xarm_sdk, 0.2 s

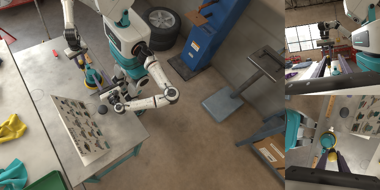R 396 1 238, 0 0 -100, 99 15 0, 33. L 354 177 307, -1 -100 6, -100 1 0, 48. Base. Camera 536 782 1203, -33 -34 -88, -82 57 8
right.set_servo_cartesian([395.6, 1.1, 237.6, 179.8, -0.1, 98.8])
right.set_gripper_position(220)
left.set_servo_cartesian([353.9, 177.1, 306.6, 0.8, -86.5, 88.4])
left.set_gripper_position(316)
base.move(0.0, 0.0, 0.0)

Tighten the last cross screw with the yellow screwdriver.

right.set_servo_cartesian([395.6, 1.3, 236.7, 179.9, -0.1, 98.6])
right.set_gripper_position(1)
left.set_servo_cartesian([354.2, 177.1, 306.6, 0.8, -86.5, 88.4])
base.move(-0.1, 0.0, 0.0)
